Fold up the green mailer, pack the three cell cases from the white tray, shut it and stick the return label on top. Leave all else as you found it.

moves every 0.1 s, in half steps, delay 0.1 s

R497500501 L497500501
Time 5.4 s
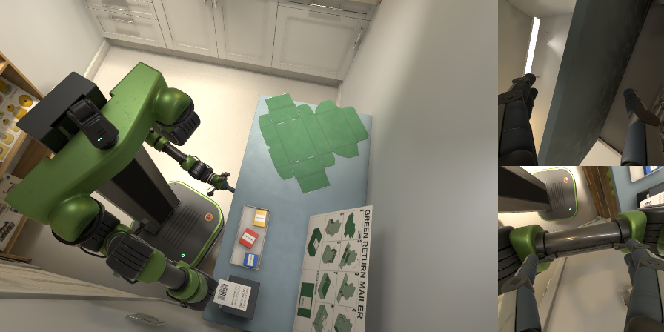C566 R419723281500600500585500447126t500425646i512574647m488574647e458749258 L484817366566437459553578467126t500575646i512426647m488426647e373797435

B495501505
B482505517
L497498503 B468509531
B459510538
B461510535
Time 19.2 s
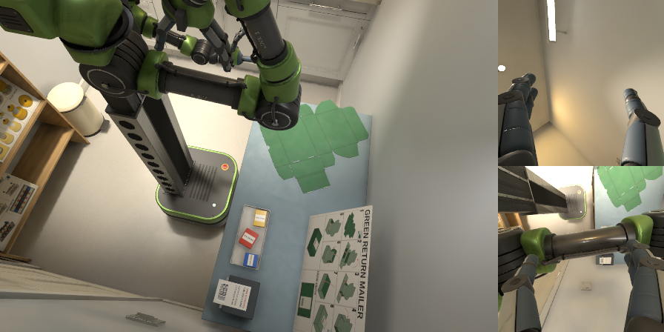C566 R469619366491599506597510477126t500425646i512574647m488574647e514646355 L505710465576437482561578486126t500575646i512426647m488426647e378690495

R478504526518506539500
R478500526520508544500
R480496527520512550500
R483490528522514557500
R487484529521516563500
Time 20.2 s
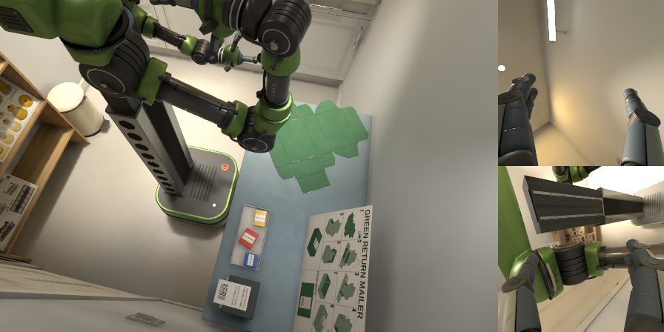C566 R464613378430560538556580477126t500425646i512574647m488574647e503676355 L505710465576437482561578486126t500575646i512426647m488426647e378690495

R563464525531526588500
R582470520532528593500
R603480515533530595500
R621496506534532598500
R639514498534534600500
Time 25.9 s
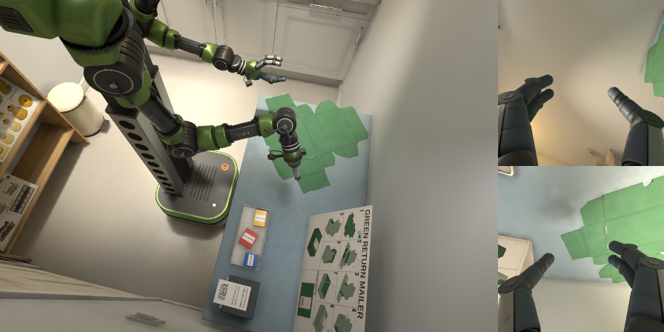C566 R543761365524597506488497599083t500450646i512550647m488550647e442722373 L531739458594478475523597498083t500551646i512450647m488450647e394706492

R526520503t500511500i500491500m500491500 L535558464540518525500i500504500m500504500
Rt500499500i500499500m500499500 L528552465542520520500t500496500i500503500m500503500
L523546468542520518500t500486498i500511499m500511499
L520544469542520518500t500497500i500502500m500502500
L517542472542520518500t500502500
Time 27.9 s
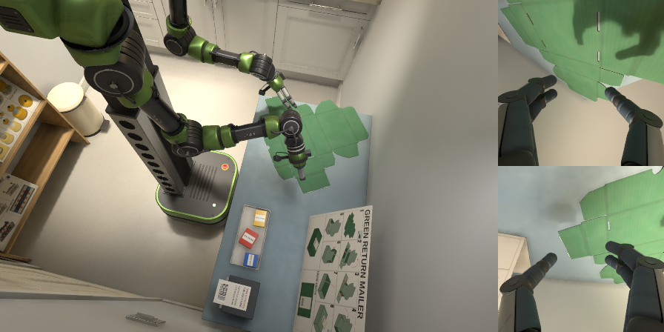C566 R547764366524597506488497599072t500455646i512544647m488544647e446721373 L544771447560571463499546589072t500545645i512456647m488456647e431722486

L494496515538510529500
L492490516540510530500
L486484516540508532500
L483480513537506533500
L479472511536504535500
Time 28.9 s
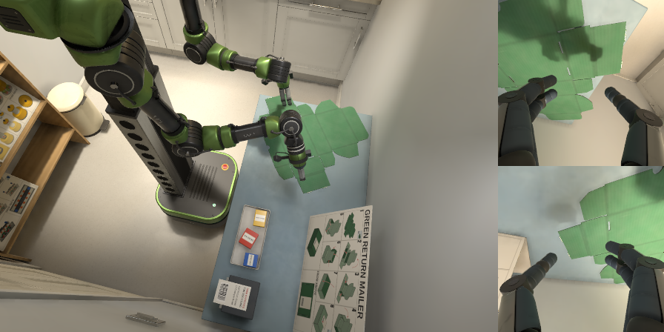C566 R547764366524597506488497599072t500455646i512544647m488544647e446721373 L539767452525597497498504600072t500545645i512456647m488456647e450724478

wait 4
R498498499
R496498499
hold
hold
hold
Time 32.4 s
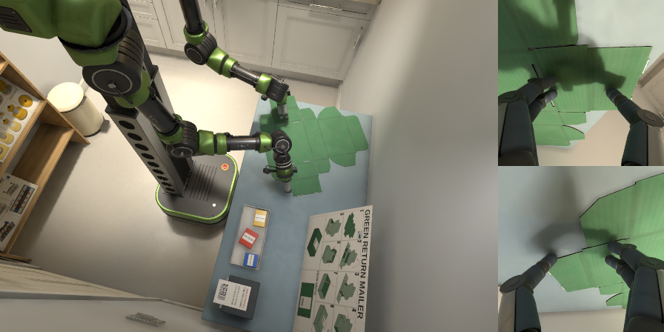C566 R539795364525597504502495600073t500455646i512547646m488544647e441722373 L540794452524597496503503600074t500547645i512456646m488456647e452724477

R428512493495526502500t500499500 L517516483500528500500t500497501i500498501
R436512495497524503500i500494501 L514516484500526500500t500495500i500504500m500503500
R444512496497520503500 L514516486499522497500t500492500i500508500m500506500
R458512497497514503500i500493501 L509516488499516497500t500491499m500506499
Li500508500
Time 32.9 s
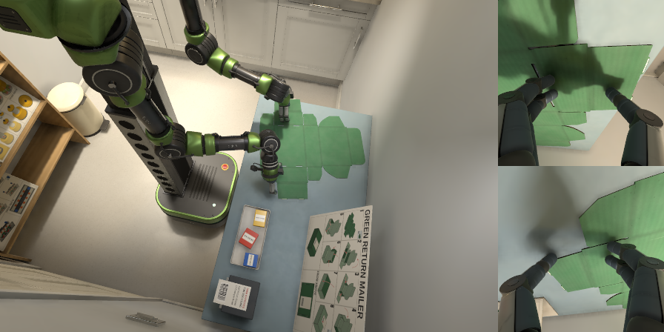C566 R526795363526597500520495598073t500455646i512546646m488544647e432724372 L543794449523597492521503598072t500546645i512454646m488459647e453724476

Lt500494500i500506501m500500499
Ri500491500 Lt500497500m500498500
L502514501500500500500t500498501i500503501m500497501
Lt500499501m500497501
Rt500501500i500490500 Lt500500501i500502501
R492508497 Lm500498500
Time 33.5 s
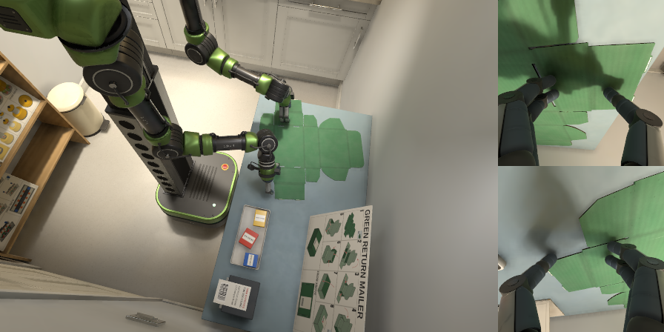C566 R524795363526597499524495597074t500455646i512546646m488544647e430724372 L544794448523597491525503597069t500543645i512455646m488459647e453724476

R497486497i500489500
R509462499 Lt500501501i500502501m500498500
R548452503503488503500i500490500 L500516500
R590454510510478502500i500501500 Lt500501500i500501501
R621466513516470504500i500506500
R634476511518470502500i500507500
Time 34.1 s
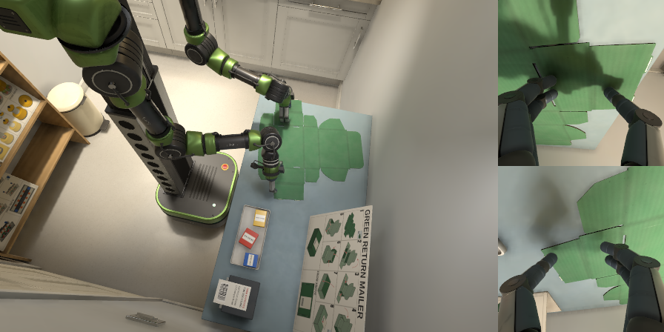C566 R529789363524597501519494598068t500455646i512536647m488544647e434724372 L544794448523597491525503597070t500544645i512456646m488457647e453724476

R639486504523474500500i500505500
R636498495528482500500
R613514493522490498500 Lt500501501
R584526492
R546534498
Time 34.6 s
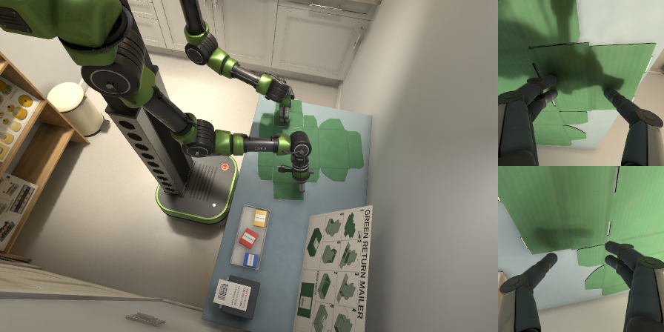C566 R555787364521596520503479598071t500455646i512543647m488544647e459717371 L544794448523597491525503597070t500543645i512456646m488457647e453724476

R517534500
R493526502
R480514501
R472506496500506500500 L503516497
R467502492500510500500t500499500 L507516494
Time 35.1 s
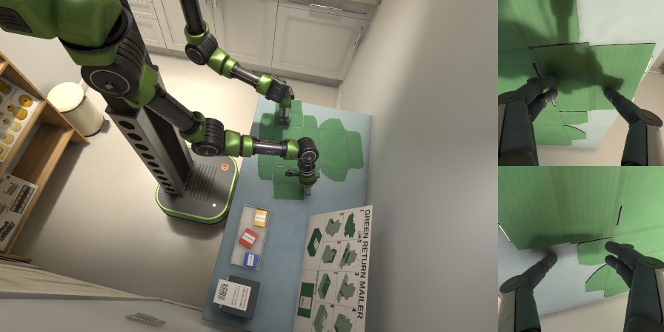C566 R560793364522595522503477597071t500456646i512543647m488544647e464715370 L544794448523597491525503597070t500543645i512456646m488457647e453724476

R462502486500514500500 L509516488
R461502484500516500500 L512516485
R459504483502516501500 L513516483
R459502483502518501500 L511516483
R459502485502516501500 L508516484
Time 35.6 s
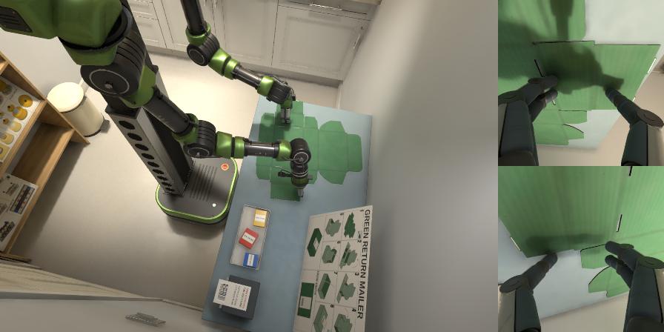C566 R553793362524595520511477597071t500455646i512543647m488544647e457718370 L545794446523597491525503597072t500546645i512458646m488457647e455724475

R462502488499514502500 L507516486t500497500i500499501
R469504491499512502500t500498500 L505516487t500494500i500501501m500502500
R475504493500510500500 L503516491t500491500i500502501m500503500
hold
R490502498502504501500 L500514496
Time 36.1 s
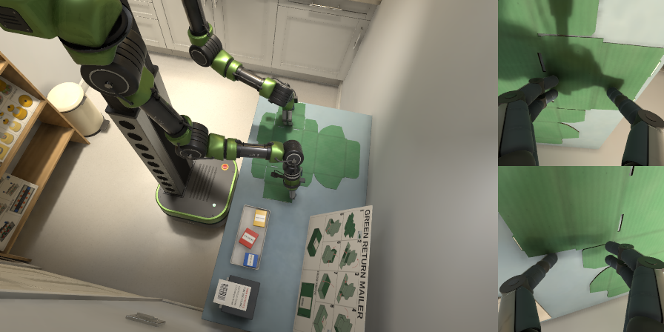C566 R547793359526595518520477595071t500455646i512543647m488544647e451720370 L547794443523597491525503597072t500548645i512459645m488458647e457724474

Lt500494500i500500501
Lt500495500i500499501m500499499
Lt500496501m500498500
Lt500497501i500498502
R498500499t500498500 L498510499i500497501m500498500
R503480499 L498486499t500498500
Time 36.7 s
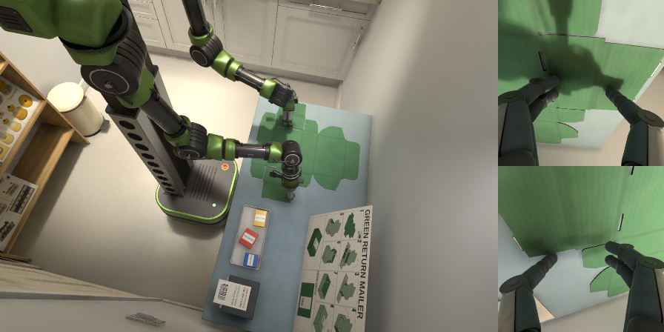C566 R546793359526595518521477595071t500455645i512543647m488544647e450720370 L547794443523597491525503597070t500546645i512460645m488458647e457724473

R508460503499498502500 L494462498497498501500t500495500i500499501m500502498
R509458521494490500500 L479456494492486504500t500486499i500506500m500509497
R506470543485482499500t500501500 L457462490485472505500t500477496i500516498m500517496
R501486562479474499500 L440480489482460508500t500501496i500500495m500500495
R500492570475472497500 L433490486479456509500t500500485i500504485m500503487
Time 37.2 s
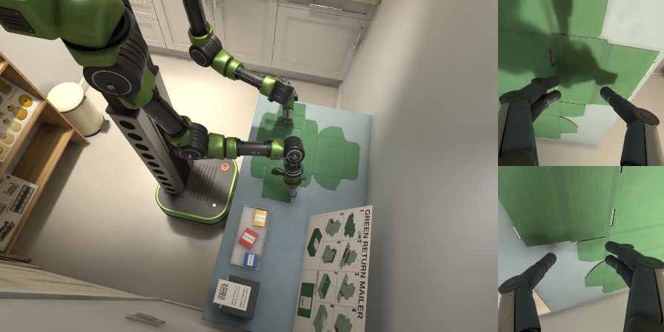C566 R547788361525595516517479596073t500454645i512543647m488544647e450721371 L545789442522597490519506598051t500533644i512465646m488466644e455724474

R501496573475470497500 L433494486479454509500t500502487i500501486m500501488
R503500573475468497500 L433496484479454509500t500498498i500500499m500500499
R505508572482464498500 L433496484479454509500t500488495i500507498m500508497
R507516573490460498500 L433496484477454511500t500500499i500500499m500499499
R507524573496458499500 L432496483477454511500t500494494i500506494m500505495
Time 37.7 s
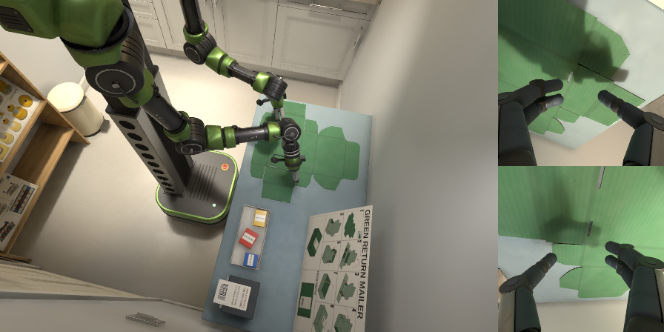C566 R548787375524597506497495600072t500455645i512543647m488544647e449721375 L532788439521596483488520597045t500531634i512468636m488469635e450724478

R508526571500458500500 L433498484477454511500t500504498i500499497m500498498
R504530553500470500500 L441506476480454508500t500503499i500498499m500498499
R502532530 L449518471485454507500i500497500
R498536512 L456524463485454505500
R499534502 L459530460487454506500
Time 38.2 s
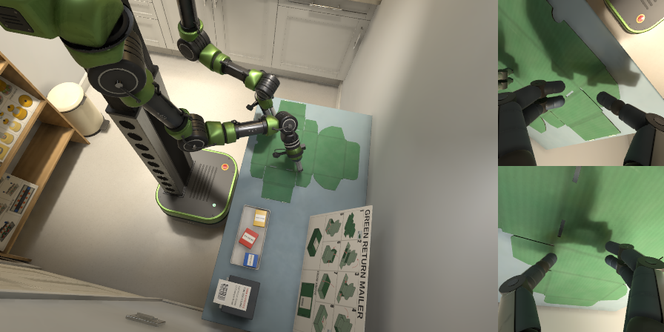C566 R549792387522597509473497596072t500455645i512543647m488544647e450720378 L520788435522594476457532585043t500530630i512471631m488471631e444724482

R498526499 L462530458485454505500
L465530462488456504500
L478532473490468503500
L492530482
Ri500500502 L501524492
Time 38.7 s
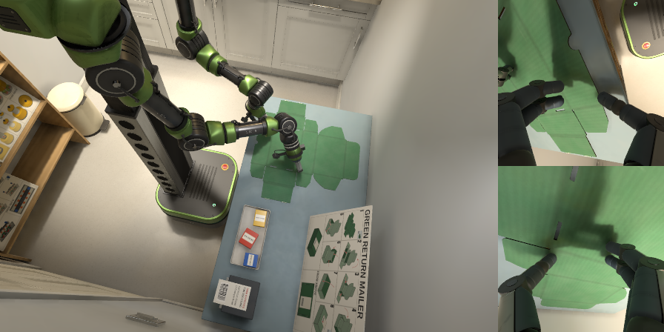C566 R549794387523597510472497596073t500454645i512544645m488544647e451720378 L513794427527593475434537565044t500531630i512470631m488470631e443724483

hold
Rt500501501
hold
Ri500501503
Rt500502501 Lt500502501
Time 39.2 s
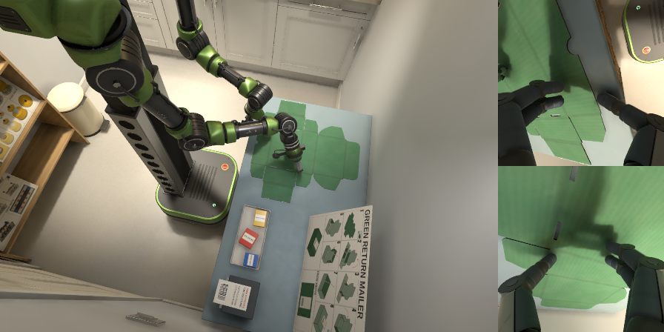C566 R549794387523597510472497596073t500454645i512544646m488544647e451720378 L513797426528593475431537563043t500530629i512470631m488470631e444724482

hold
R498522499500500500500 L508502496
L514504497
R498524499t500502500 L521504495t500502502
L523504496t500502502
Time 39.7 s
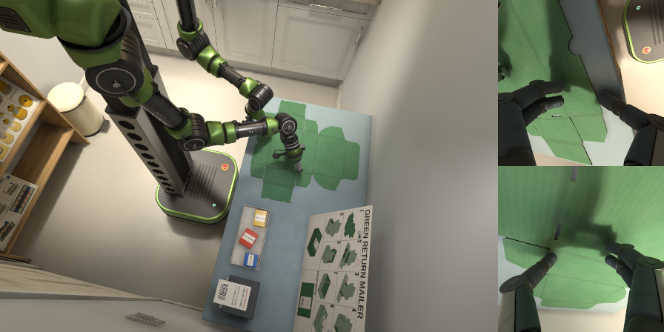C566 R549794387522597510472496596072t500455646i512544647m488544647e451720378 L514797426527593475431537563043t500530629i512470631m488470631e444724482

L524504494
L523506496498500499500t500503502
L521506495
L518506498
L515500499499500497500t500500502
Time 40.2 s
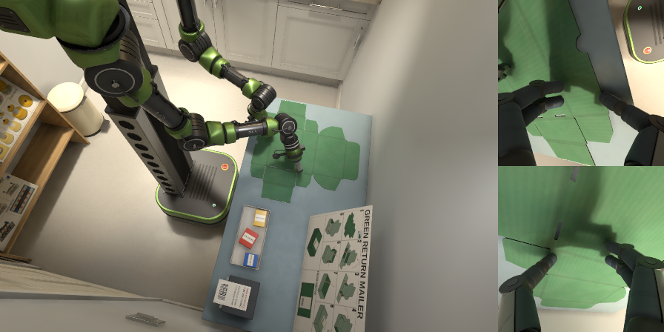C566 R549794387523597511472496596072t500455645i512544647m488544647e451720378 L516796425527593475431536562046t500533629i512470631m488470631e447724480

L511492500t500499502
L511486500t500498501
Ri500501501 L509480499t500496500
Ri500501501 L511474498t500494499
L511468498
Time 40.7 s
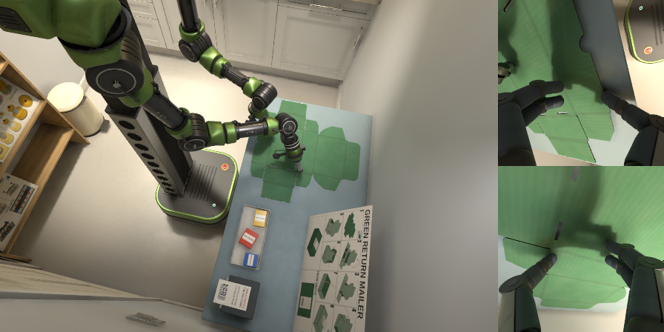C566 R549794387523597510473496596072t500455645i512544647m488544647e451720378 L517794425527593475431537562049t500536631i512470631m488470631e447724480

L518460496498502495500t500492498
L523456496495502492500
L532450493491502490500t500491497
L540450491490500488500t500490497
L549452488490500488500t500490496
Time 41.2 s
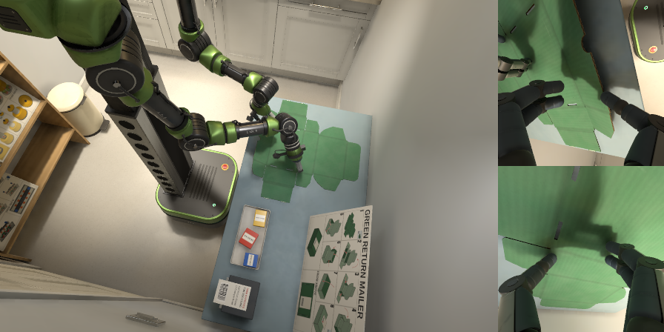C566 R550794387523597510473496596072t500455645i512544646m488544647e451720378 L520787425530591472432541561048t500535631i512470631m488470631e446724481

L559458485490500488500t500490496
L566468484488502487500t500491497
Rt500503501 L568480482488502487500
L565492486490502486500
L560502488490500488500
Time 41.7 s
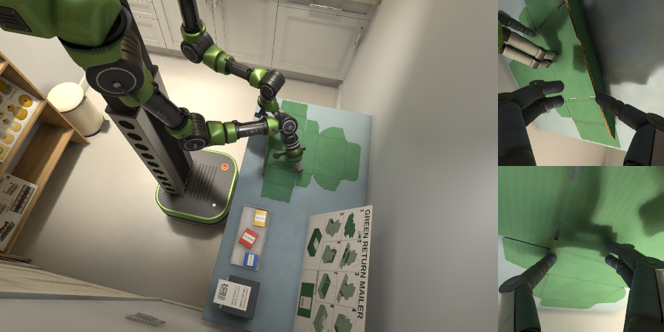C566 R550794387523597510473496596072t500455645i512544646m488544647e451720378 L530780422537586466436551557041t500527628i512470631m488470631e449724479

L548510490492500488500t500498500
L537516492t500499500
L528518493501506498500t500500501
L522520491506510507500t500501501
Rt500503500 L521520491512514513500t500503501
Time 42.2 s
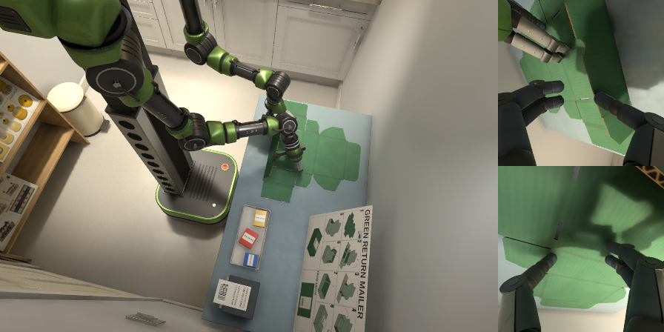C566 R550794387523597510473497596072t500455646i512544646m488544647e451720378 L538782421541583462439556556039t500526628i512470631m488470631e452724476

L521520491514514514500
L520520492511510510500t500504502
L519522494506506507500t500505502
L514526497t500506502
L509532499t500506502
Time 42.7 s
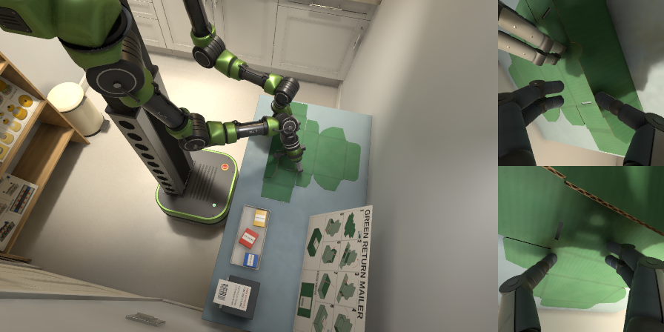C566 R550794387523597510473496596072t500455645i512545646m488544647e451720378 L542785419533588465440547564040t500527628i512470631m488470631e460723471

L504538500t500507503
L502542501t500508504
Lt500511505
Ri500500501 L501532498t500513507
Lt500516508
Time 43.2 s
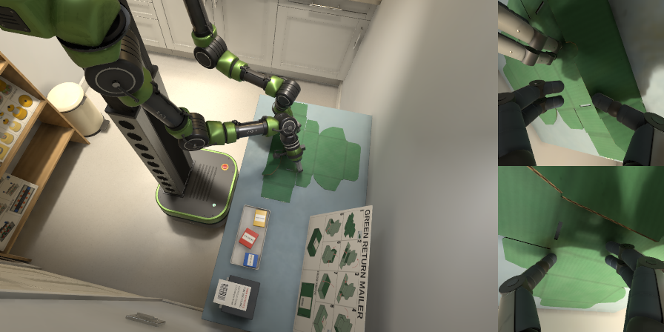C566 R550794387523597510473496596072t500455645i512544646m488544647e451720378 L543788419532588466440547565036t500522624i512470631m488470631e462723470

Lt500519509
Lt500521510
Lt500523510
Lt500525511
L501530498t500526510
L501536498
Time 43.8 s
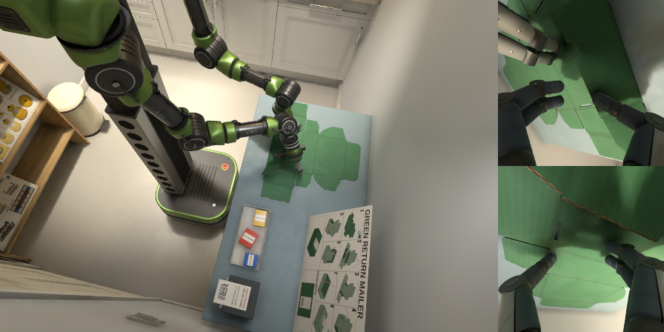C566 R550794387523597510473496596073t500454645i512544646m488544647e451720378 L543788419532589467440547565037t500524626i512470631m488470631e463723470

L503542499t500527509
Ri500501502 L503544497
Rt500504501 L503544497t500528509
Lt500529509
Lt500530509
